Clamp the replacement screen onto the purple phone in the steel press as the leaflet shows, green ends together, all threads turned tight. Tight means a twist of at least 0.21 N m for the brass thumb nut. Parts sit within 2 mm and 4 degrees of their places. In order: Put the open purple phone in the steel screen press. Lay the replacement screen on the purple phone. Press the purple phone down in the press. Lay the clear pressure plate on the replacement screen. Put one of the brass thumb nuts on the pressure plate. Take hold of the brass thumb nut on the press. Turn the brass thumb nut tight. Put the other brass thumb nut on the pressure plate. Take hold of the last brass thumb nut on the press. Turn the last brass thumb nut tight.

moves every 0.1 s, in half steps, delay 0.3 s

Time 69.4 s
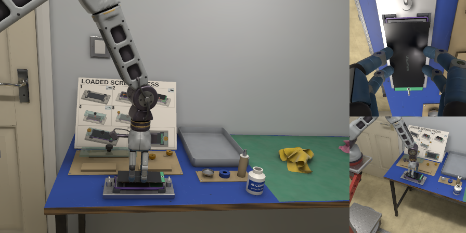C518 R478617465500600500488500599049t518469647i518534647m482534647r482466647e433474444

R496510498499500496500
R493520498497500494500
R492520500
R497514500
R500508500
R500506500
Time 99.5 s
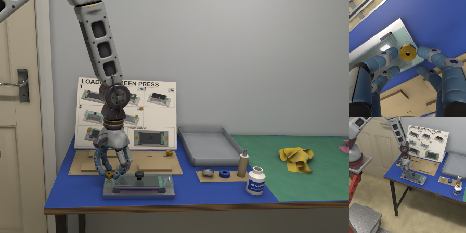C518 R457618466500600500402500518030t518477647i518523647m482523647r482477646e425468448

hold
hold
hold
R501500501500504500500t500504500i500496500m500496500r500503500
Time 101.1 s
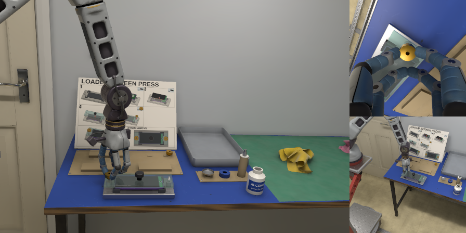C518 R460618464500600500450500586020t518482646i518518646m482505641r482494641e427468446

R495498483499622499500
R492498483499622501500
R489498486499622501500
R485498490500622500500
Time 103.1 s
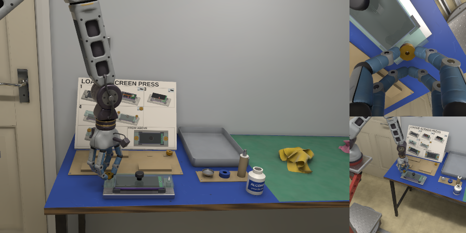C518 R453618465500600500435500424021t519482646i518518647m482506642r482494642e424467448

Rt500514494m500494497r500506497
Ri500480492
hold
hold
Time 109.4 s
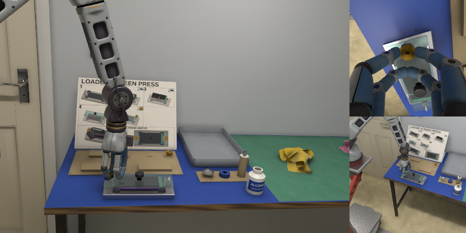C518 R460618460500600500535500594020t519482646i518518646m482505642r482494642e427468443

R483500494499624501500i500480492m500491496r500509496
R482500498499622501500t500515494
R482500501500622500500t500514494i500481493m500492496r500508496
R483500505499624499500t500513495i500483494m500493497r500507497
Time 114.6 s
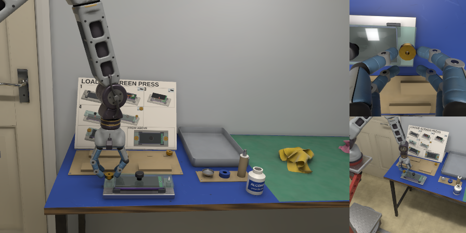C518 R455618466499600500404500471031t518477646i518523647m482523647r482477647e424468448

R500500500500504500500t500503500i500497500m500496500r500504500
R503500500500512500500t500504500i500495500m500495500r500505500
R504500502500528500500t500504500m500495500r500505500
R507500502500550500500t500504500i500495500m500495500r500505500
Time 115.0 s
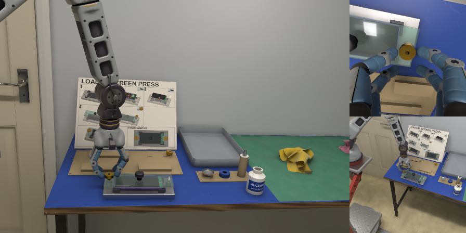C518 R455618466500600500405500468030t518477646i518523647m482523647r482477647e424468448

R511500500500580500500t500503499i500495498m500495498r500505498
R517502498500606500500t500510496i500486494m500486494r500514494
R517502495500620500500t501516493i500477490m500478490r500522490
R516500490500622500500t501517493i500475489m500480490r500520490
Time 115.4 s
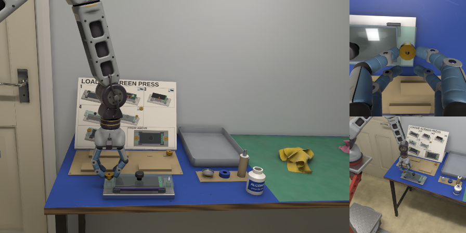C518 R456618467500600500401500488024t518480647i518520647m482518647r482482647e425468448

R514500486500622500500t500518492i500474489m500486493r500514493
R510500485499622501500
R506500483499622501500t500518493
R503500480499622501500
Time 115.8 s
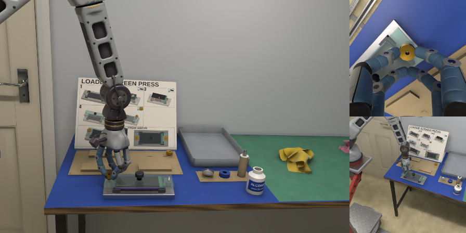C518 R459618465500600501431500572020t519482646i518518646m482505642r482494642e427469446

R498498480499624499500
R493498481499624499500
R490500484500622500500
R488500487500622500500
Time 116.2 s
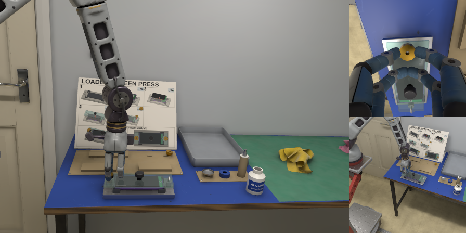C518 R461618462499600500502500600020t518482646i518518646m482505642r482494642e428469445

R485500490499622501500
R482500493499622501500
R482500495500622500500
R482500501500622500500
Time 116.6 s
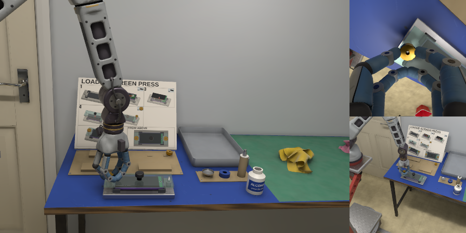C518 R459618458500600500580500561020t518482646i518518646m482505642r482494642e427468443

R483500505500622500500
R484500510499622501500t500517493i500475490m500488495r500512495
R486500514499622501500
R490500515500624500500
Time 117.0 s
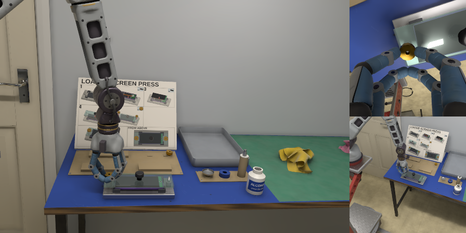C518 R455618458500600500594500466020t518482646i518518646m482505642r482494642e426466443

R494500517500624500500t500516493i500476490m500489494
R495500518500622500500t500516494i500478491m500490495r500510495
R501500518499622501500t500515494i500479491m500491495
R505500517499620501500t500514494i500480492m500491496r500509496
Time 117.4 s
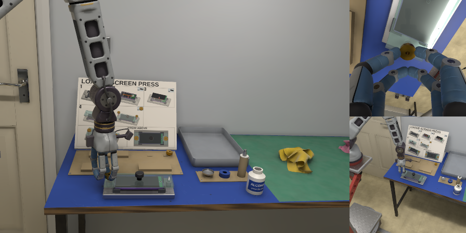C518 R452618461500600500532500405020t518482646i518518646m482505643r482494643e424466446

R507500516500606500500i500481492m500492496r500508496
R507502510499586499500t500514495
R506500506500550500500i500481493
R501500501500518500500
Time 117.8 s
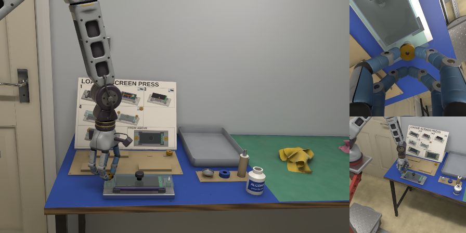C518 R452618464499600500448500415020t518482646i518518646m482506643r482494643e424467448

R500500500500504500500
Rt501513495i500482493m500493497r500507497
Rm500494497r500506497
R500502500500498500500t500510496i500487495m500495498r500505498
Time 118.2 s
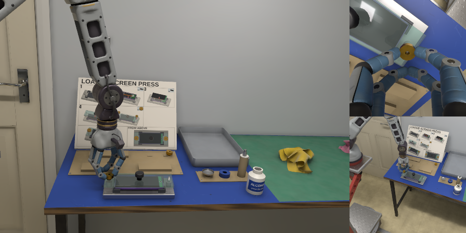C518 R453618465500600500424500435021t518482647i518518646m482506643r482494643e424467448

R499500499500486500500t500503499i500495499m500498499r500502499
R496500496500468500500t499500500i500501500m500500499r500500499
R493500493500434500500t500499500m500501500r500499500
R492502489500404500500i500501500
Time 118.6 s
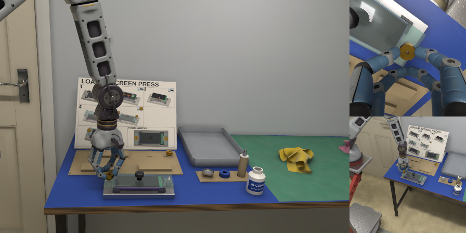C518 R453618465500600500425500434021t518482646i518518646m482506643r482494643e424467448

R493502484500388500500t500499500m500501500r500499500
R496500482501386501500t500497500i500502500m500503500r500497500
R502498482501384501500t500495499i500504499m500509501r500491501
R506500483501384499500t500497500m500512503r500488503
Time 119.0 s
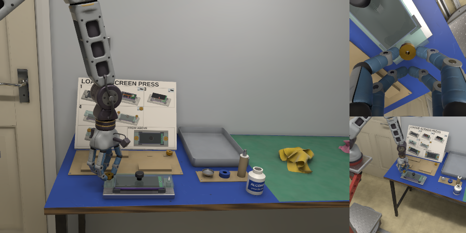C518 R452618464500600500470500405026t518479647i518521647m482507643r482492643e424467447

R509500483501384499500t500499500i500501500m500511503r500489503
R512500486500384500500t500502500m500508502
R514500489500384500500r500496501
R516500493500386500500t500501500m500503501
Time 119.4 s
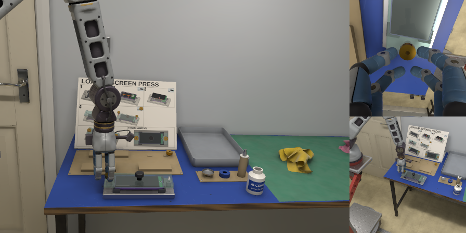C518 R452618460500600500551500414033t518475646i518524646m482516645r482483645e425466445

R517500495500386500500r500498501
R517500500500384500500
R517500503501384501500
R517500506501384501500
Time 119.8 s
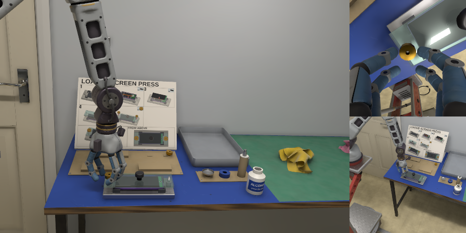C518 R455618458500600500598500481030t518477646i518523647m482522646r482478646e426467443

R515500510500384500500
R512500513501384499500
R510500516501384499500
R507500516500386500500
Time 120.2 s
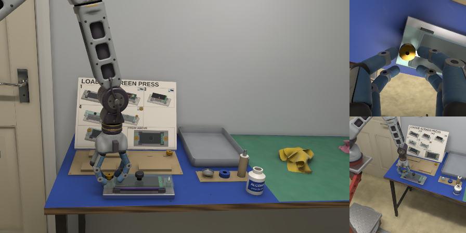C518 R459618458499600500579500561030t518477647i518523647m482523647r482477647e427468443

R502500517500386500500
R498500518500384500500
R494500517500384500500
R491500517500384500500
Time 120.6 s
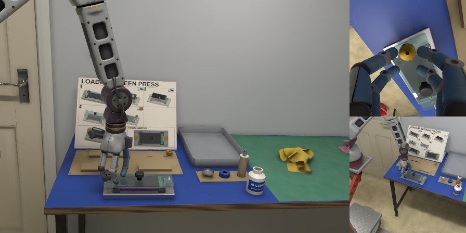C518 R461618462500600500507500600030t518477647i518523647m482523647r482477647e427469445

R488500514501386501500
R486500511501386501500
R484500507501384499500
R484500504501386499500
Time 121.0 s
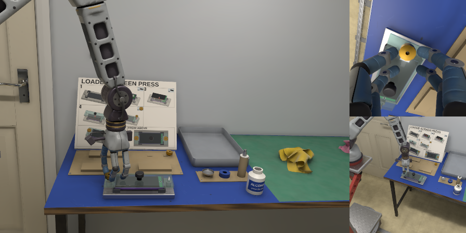C518 R459618465500600500430500571030t518477647i518523647m482523647r482477647e426469447

R484500501500398500500
R486500497500416500500
R492500497500450500500
hold
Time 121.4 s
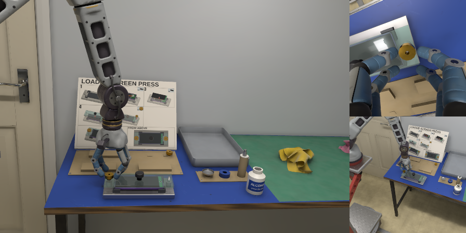C518 R456618467500600500400500497030t518477647i518523647m482523647r482477647e425468448

hold
hold
R501500501500504500500t500503500i500496500m500496500r500504500
R501500501500512500500t500507500i500493500m500493500r500508500
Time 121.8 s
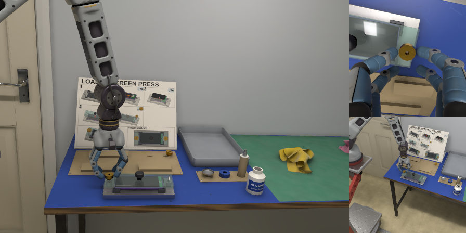C518 R455618466500600500406500467030t518477647i518523647m482523647r482477647e424468448

R504500502500528500500t500510500i500490500m500490500r500506500
R507500502500550500500t500501500i500495500m500495500r500506500
R513500502500580500500t500499499i500500499m500495500r500505500
R516502499500604500500t500512495i500483493m500488494r500514494
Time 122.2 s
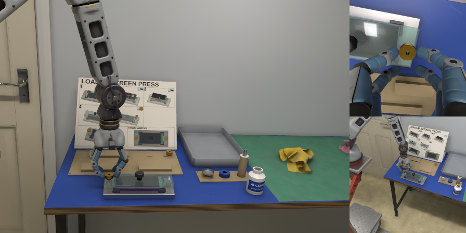C518 R455618466500600500404500473024t518480647i518520647m482519647r482482647e425468448

R517502495500616500500t500523490i500470485m500474486r500526486
R517500492500620500500t500530486i500461478m500468479r500533479
R514500489500620500500m500475484r500526484
R510500485500620500500
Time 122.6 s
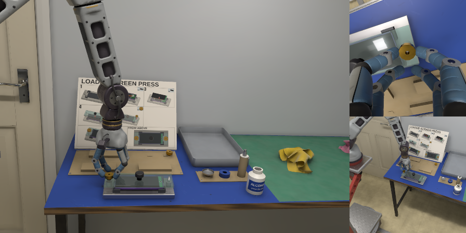C518 R458618466500600500406500534021t518481647i518518647m482508644r482492644e426469448

R506500483499620501500
R503500483499620501500
R499500482500620500500
R495500483500620500500
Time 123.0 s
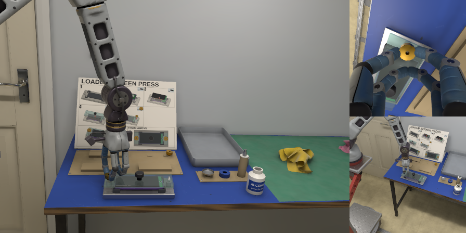C518 R460618464500600500466500594020t518482646i518518646m482505642r482495642e427469446

R490500484500620500500
R488500487500620500500
R485498490499620501500
R483498494499620501500
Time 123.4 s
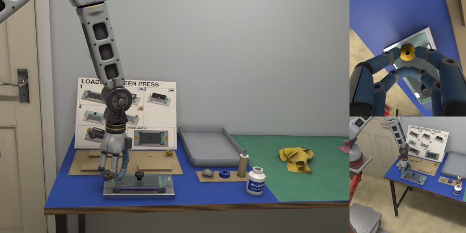C518 R460618460500600500550500586019t518482646i518518646m482505642r482495642e428468443

R480500497499620499500
R482500501499618499500
R484500504500608500500
R486500505500598500500
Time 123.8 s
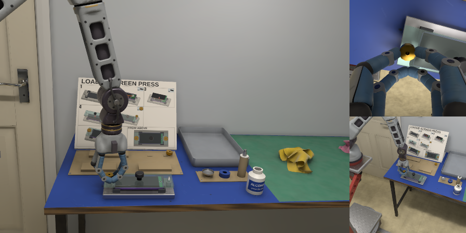C518 R457618458500600500599500517020t518483646i518518646m482505642r482495642e427467443

R489500508500584500500
R491500508500568500500
R496498504500540500500
hold
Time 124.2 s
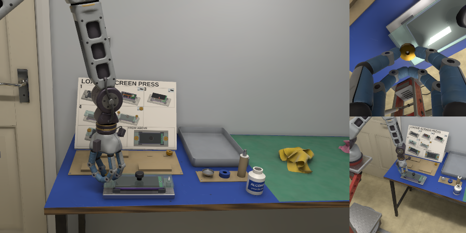C518 R453619458500600500583500444019t518483646i518518646m482505642r482495642e426467444

hold
hold
hold
hold
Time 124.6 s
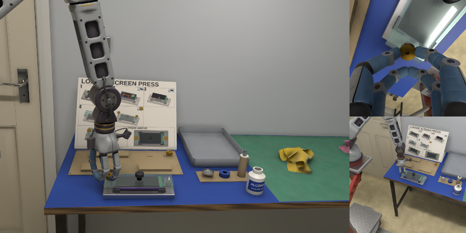C518 R453618459500600500567500426019t518483646i518518646m482505642r482495642e425467445

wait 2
R497498503500522500500
R496498507500544500500
R496498507500554500500
R497498508500556500500
R497498508500556500500
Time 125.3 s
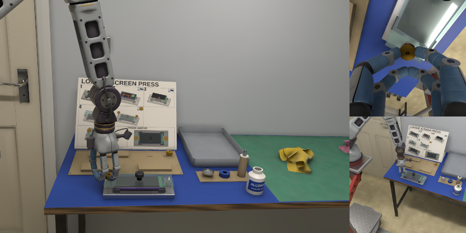C518 R452618460500600500555500416019t518483646i518518646m482505642r482495642e425467445

R497498508500554500500
R500498508500554500500
R500498508500550500500
R500498506500532500500
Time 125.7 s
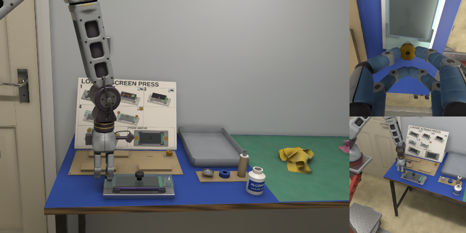C518 R452618461500600500517500401019t518483646i518518646m482505642r482495642e424467446

Rt501527486i499461478
Ri499461478
Ri499461478
R500498500500504500500i499461478
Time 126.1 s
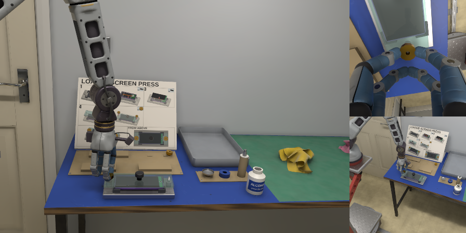C518 R452618463499600500493500400020t518483646i518518647m482505642r482495642e424467447

R500498503499524499500i499461478
R501498507499546499500i499461478
R503498509500558500500i499461478
R503498509500560500500i499461478
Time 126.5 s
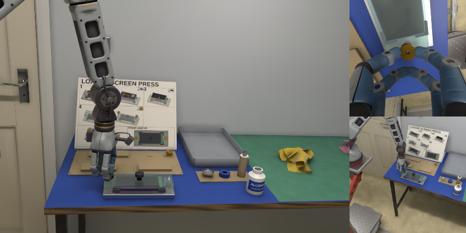C518 R452618463499600500486500401020t519483646i518518647m482505642r482495642e424467447

R504498507500560500500
R504498507500556500500
R504498504500536500500
R501498501499514499500
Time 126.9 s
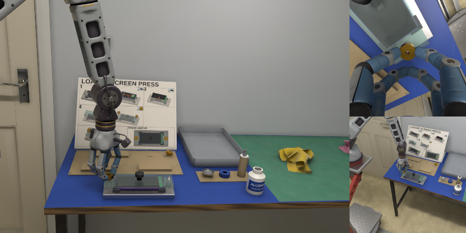C518 R452618465499600500446500416020t518483646i518518647m482505642r482495642e424467448

hold
hold
R501498501500518500500
R503498503500532500500
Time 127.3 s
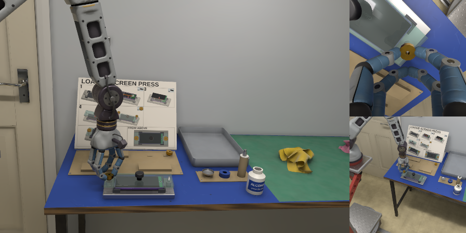C518 R453618465500600500434500425020t518483646i518518647m482505642r482495642e424467448

R503498503500524500500
Ri499461478
Ri499461478
Ri499461478
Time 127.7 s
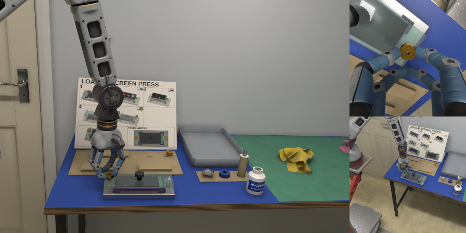C518 R453618466500600500425500434020t518483646i518518647m482505642r482495642e424467448

Rt501521490i499469485m500481489r500519489
R500498500500498500500t500507497i500489496m500493497r500507497
R499498499500492500500t500499500i500500501m500500501r500500501
R499498499500486500500i500501500m500501500r500499500
R499498499500484500500
R499500499500488500500t500500499i500500499m500500499r500500499
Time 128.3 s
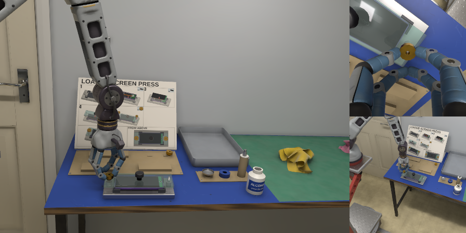C518 R453618466499600500426500433022t518481647i518519647m482506643r482494643e424467448

Rt500497499i500502499m500502499r500498499
Rt500493499i500506499m500510501r500490501
Rt501491501i500508500m500516503r500484503
Rt501494501i500505500m500515504r500484503
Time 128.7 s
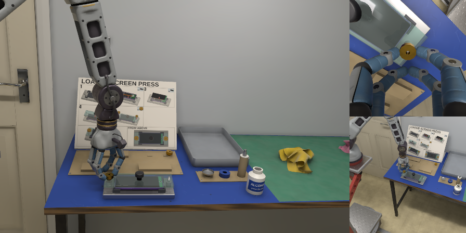C518 R453618465499600500432500427025t518480646i518521647m482508643r482493643e424467448

Rt500499500i500502500m500511502r500489502
Rt500501500m500506501r500494501
hold
Rr500498501
